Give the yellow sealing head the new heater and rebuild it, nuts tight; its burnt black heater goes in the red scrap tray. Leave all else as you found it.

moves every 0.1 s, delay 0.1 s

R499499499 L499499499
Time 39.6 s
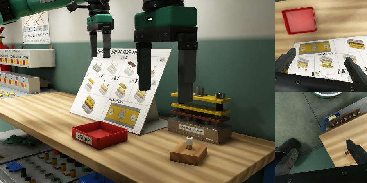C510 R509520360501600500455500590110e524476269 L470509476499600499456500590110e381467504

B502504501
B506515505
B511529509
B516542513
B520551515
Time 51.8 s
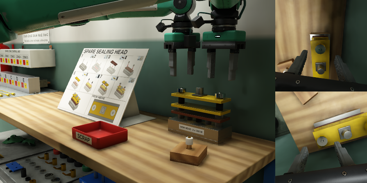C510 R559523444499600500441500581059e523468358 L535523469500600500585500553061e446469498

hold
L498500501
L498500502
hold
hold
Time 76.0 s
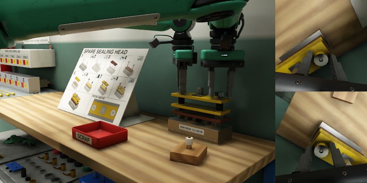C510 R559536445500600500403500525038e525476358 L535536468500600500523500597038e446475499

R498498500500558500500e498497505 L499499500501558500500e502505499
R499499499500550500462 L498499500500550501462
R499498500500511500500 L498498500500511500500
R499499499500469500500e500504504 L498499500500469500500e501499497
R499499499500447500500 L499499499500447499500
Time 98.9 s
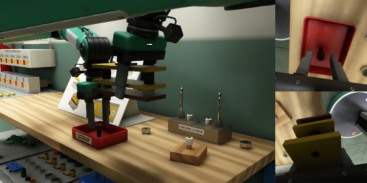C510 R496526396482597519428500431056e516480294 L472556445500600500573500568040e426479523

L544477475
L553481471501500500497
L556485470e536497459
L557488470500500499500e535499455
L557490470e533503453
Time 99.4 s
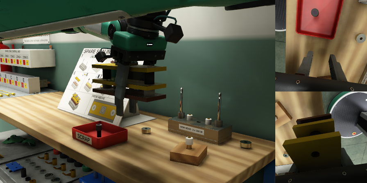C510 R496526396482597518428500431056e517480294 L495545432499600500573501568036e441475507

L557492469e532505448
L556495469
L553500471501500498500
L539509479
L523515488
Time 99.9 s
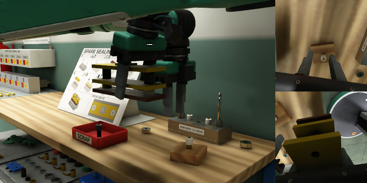C510 R496526396482597519428500431056e517480294 L524542415499600500573501568036e457478479

R498497501 L509512497
hold
L499500501
hold
L499502500
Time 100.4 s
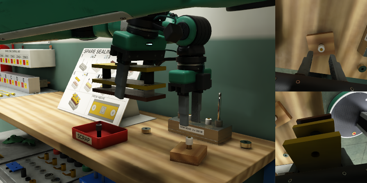C510 R496526396482597519428500431056e517480294 L531547412500600500573500568036e459482472

L498513500
L498524501
L498528502e503515496
L498525501
L498514500
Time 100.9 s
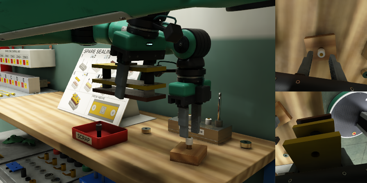C510 R496526396482597519428500431056e517480294 L531555412500600500573500568036e460486472

hold
hold
L498498501500500500464
hold
hold
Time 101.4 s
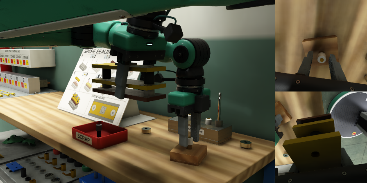C510 R496526396482597519428500431056e517480294 L531559412500600500573500568026e460488472

hold
hold
hold
L499491500
L499484500
L499478500
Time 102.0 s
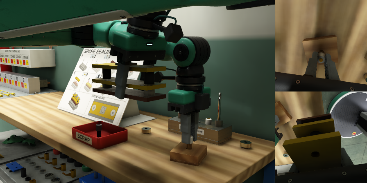C510 R496526396482597519428500431056e517480294 L531557412500600500573500568016e460487472

L499476502
L502472512
L506469523e497486507
L512465538e495485511
L516465548e494486512
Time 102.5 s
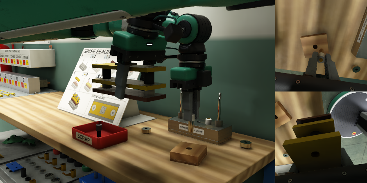C510 R496526396482597519428500431056e517480294 L533544418500600500573500568016e459481475

L517467553e495487510
L517469555
L518474556
L517481555
L512496541501500500500
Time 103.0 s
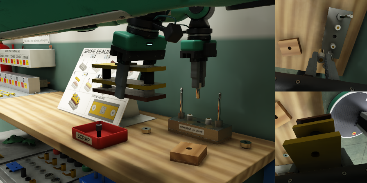C510 R496526396483597519428500431056e517480294 L544528446500600499573501568016e456475481

L507508524
L502509510
hold
L498499500
hold
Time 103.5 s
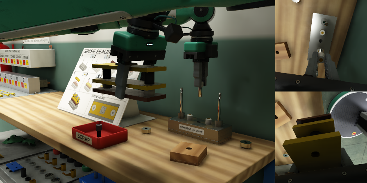C510 R496526396482597519428500431056e517480294 L547530456500600500573500568016e456477481

hold
hold
L497510500
L497522500
L497529501e503515499
L498528500e501513498
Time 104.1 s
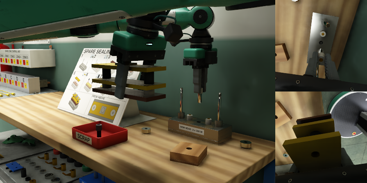C510 R496526396482597519428500431056e517480294 L547538456500600500573500568016e456481482

L498525499
L497521500
L498512500
L498504500
hold
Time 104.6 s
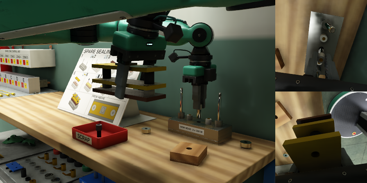C510 R496526396482597519428500431056e517480294 L547548455500600500573500568016e456485482

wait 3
L498498501
hold
L497498500
hold
hold
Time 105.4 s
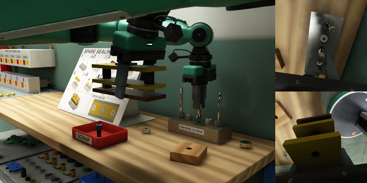C510 R496526396482597519428500431056e517480294 L546547455500600500573500568016e456485482

L499502500
L499506500
L498509500
L498507500
L498504500
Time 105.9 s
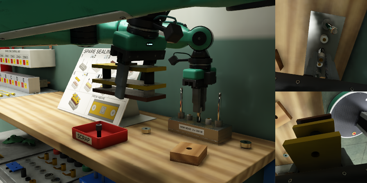C510 R496526396482597519428500431056e517480294 L547551455500600500573500568016e456487482

hold
hold
hold
L498505500
L498512500
L498516500
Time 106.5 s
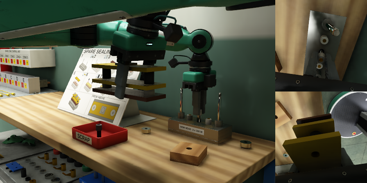C510 R496526396482597519428500431056e517480294 L547553455500600500573500568016e457488482

L498514500
L497508500
hold
hold
R509495512 L497500500500500500520
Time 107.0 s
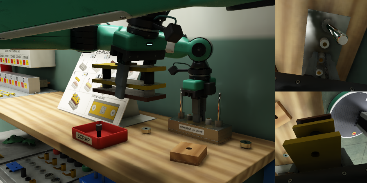C510 R496526396482597519428500431056e517480294 L547558456501600500573500568016e457491482

R519493524 L497499500
R526492532 L498491501
R528492534e511494531 L499482501
R528492533 L498475500e503488496
R528492533 L496472501500500500509e500485499
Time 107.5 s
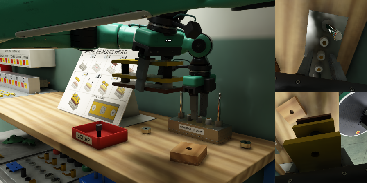C510 R508524409482597518428500431056e521479305 L547554455500600500573500568036e456490482

R528493534 L490469508e495482510
R528494535 L482470517500500500511
R528494535 L473470528
R528494534 L465472535
R528495533 L461474539e470484544
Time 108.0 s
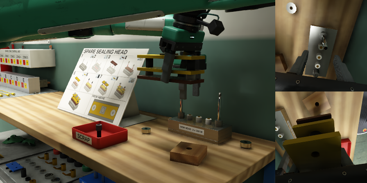C510 R524522427482597518428499431056e525477322 L539539464501600500573499568056e451480493

R528496533 L462477538e468485540
R529498533 L467481532499500501500e471489532
R529499534 L474486525
R529502534 L485493514
R528505532e496502542 L494497505
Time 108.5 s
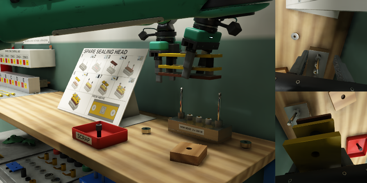C510 R541522446482597518428499431056e527478346 L523529481500600500573500568056e434472514

R523511527
R518516520
R509517511
R503513504
R500506500
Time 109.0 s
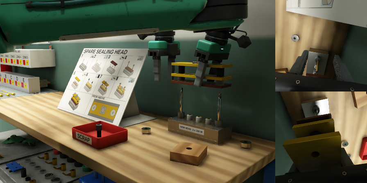C510 R549530455482597518428500431056e525481358 L523529481500600500573500568056e434472514

hold
R499497499
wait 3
R499497498 L499499499
hold
hold
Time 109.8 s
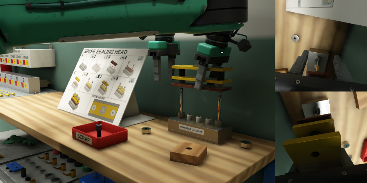C510 R550531455482597518428500431056e525483358 L523529481500600500573500568056e434472514

hold
R498503499
R498507499 L498499499
R498506499
hold
hold
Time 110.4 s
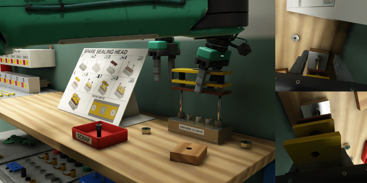C510 R550534455482597518428500431056e526484357 L523529481500600500573500568056e434473514

hold
R498506500 L499499500
R499513500
R499511499
R499502499
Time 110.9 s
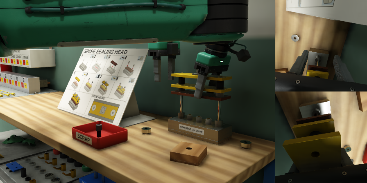C510 R550539455482597518428500431056e526486357 L523529481500600500573500568056e434473514

hold
hold
hold
R499502500
R498507500e499502503
R498505499
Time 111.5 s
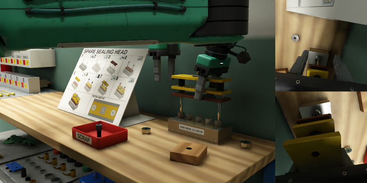C510 R550540455482597519428500431056e526487357 L523529481500600500573500568056e434473514

hold
hold
hold
R498506500
R498513500
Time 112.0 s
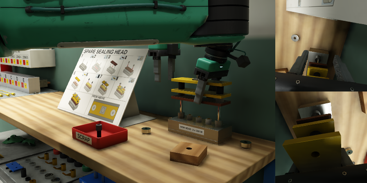C510 R549543455482597519428500431056e526487357 L523529481500600500573500568056e434473514

R499511499
R499502499
hold
hold
R498504500
R498511500
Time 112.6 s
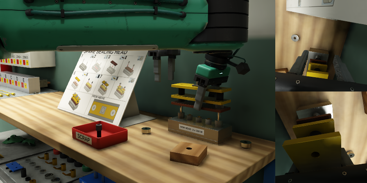C510 R549546455482597519428500431056e526489357 L523529481500600500573500568056e434473514

R498516499
R499514499
R499507499
hold
hold
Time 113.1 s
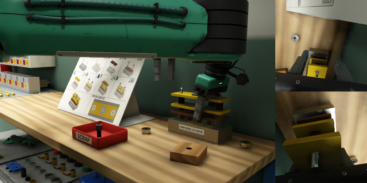C510 R549553455482597519428500431056e526493357 L523529481500600500573500568056e434473514

hold
R498499499500500500519 L490509489500486500497
R498497499 L480520477500472499500
R498484499 L474529470500463499500e495506506
R499469500e499485504 L473532468499459500500e498505503
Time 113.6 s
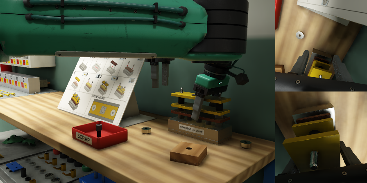C510 R549553454482597519428500431075e526493357 L518535475501600500553500585053e433474515

R500459500e499478504 L474535469499457500500
R502457497499500500487 L476537471499458500500
R515470484497500497500 L483535480499467500500
R529487468494500494491 L490531489499478500500
R539508458492500493500 L496517496500489500500
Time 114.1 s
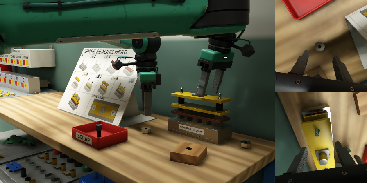C510 R553535450485598516428500431053e526484356 L507554462500600500488500599053e433478517

R541521456492500493500e502503488 L498506498
R535533461492500492500e502509491
R532545464492501492500e502514494
R520543480494500494500
R508532490496500496500
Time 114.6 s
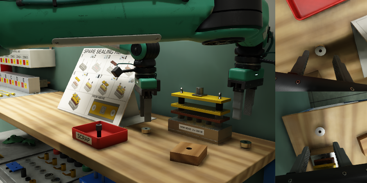C510 R572550431497600502427500431052e527486349 L506557461500600500482500598053e433480517

R499516498
R498504499
hold
R499499500
hold
hold
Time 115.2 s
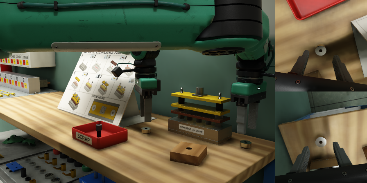C510 R573557429500600500428500431052e527489349 L506557461500600500482500598053e433480517

hold
R498498501
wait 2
R499499500
hold
R499506499500500500493 L499506500500500500492
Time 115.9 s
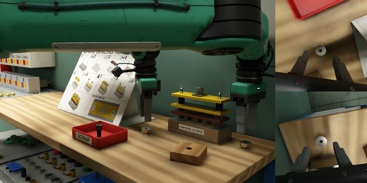C510 R573557430500600500428500431052e527489349 L506557461500600500482500598053e433480517

R499518499 L500518499
R499526499 L500526499e504513497
R499526499 L500526500
R499518499 L499517500
L498507500
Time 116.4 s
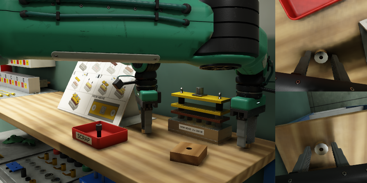C510 R573567429499600500428499431045e527495350 L507567461500600500482500598045e435485516

L498501500
hold
R499499500500500499460 L499499500500500500460
R499499500500500499460 L499499500500500500460
R499499500500500500460 L499499499500500500461
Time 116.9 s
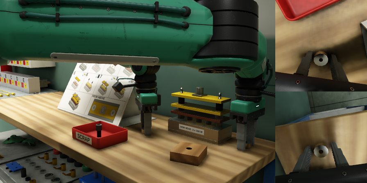C510 R573568429500600500428500431033e527496350 L507568461500600500482500598030e435486516

R499498500500500500473
Re499497505
hold
hold
hold
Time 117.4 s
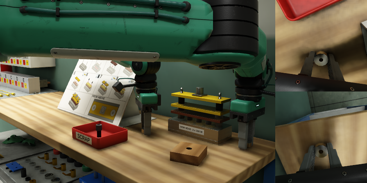C510 R573568430500600500428500431027e527495350 L506568461500600500482500598029e435485515

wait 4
R499499499
hold
hold
R499498500
hold
R499497500 L499498500
R499489500 L499490500
R498479500500499500500 L500479500500498499500
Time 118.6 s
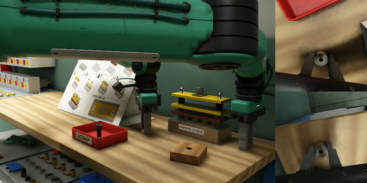C510 R573568429500600500428500431027e527495350 L507568461500600500482500598029e435486515

R497467501500493500500 L501466501500489499500
R496460502500486500500 L504457502500478500500
R494451506500480500500 L512450504500470500500e503476493
R490447510500476500500e498476508 L520446505500465500500e506473488
R485444515500475500500e497474512 L528444507500463500500e509474483
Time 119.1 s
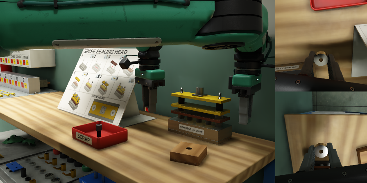C510 R572548431500600500445500417027e527487349 L510548462500600501450500587029e434477515

R482446518500475500500e496476516 L532447509500462499500e514478478
R479451521500475501500e495479519 L537453510500463499500e518483473
R477457523500477501500 L540460510500465499500e521488469
R479473521500481500500 L536474510500470499500e522496470
R484490516500486500500 L528491508500477499500e519504475
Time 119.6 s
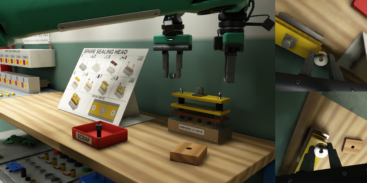C510 R562523442500600500486500401027e525474355 L529523466500600500407500538029e441465503

R491505509500493500500 L515506505500488499500
R496511503500498500500 L504513501501496500500
R498509500 L498510500
R498502499 L498503499
hold
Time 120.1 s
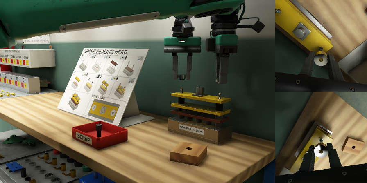C510 R559526445500600500495500400027e524475358 L535526468499600501403499522028e446467497

hold
R499509500 L499509500
R498518500 L499518501
R498519499 L499519501
R499512499 L498513500
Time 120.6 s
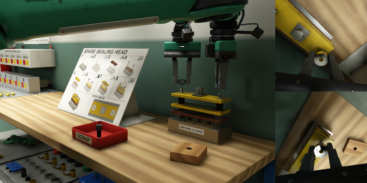C510 R559532445500600500495500400027e525478358 L535532468499600501403499523028e446470498

R499505499 L498505499
L498501500
hold
R499499500
R499500500 L499500500
R499504500 L499504500
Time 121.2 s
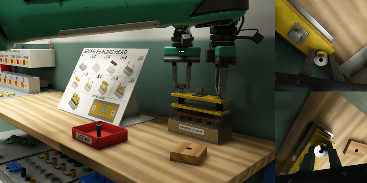C510 R559533445500600500495500400027e525479358 L535534468500600501403499523028e446471498

R499507500 L499507500
R499506499 L498506500
R498501499500504500500 L498502500500504499500
R499499499500523499500e499498504 L498500500500523500500e501503499
R499499499500544499500 L498500500500544500500
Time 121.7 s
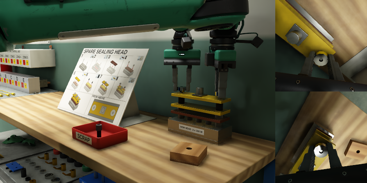C510 R559536445500600500490500401027e525480358 L535536468500600500404500528028e446473498

R499499499499555500500 L498500500500556500500e502507500
R499499499499558500500e499499506 L498500500501558501500
R499499499499558499500 L498500500501558501500
R499499499499558499500e499498506 L498500500501558501500
R499499499499558500500 L499500500501558501500
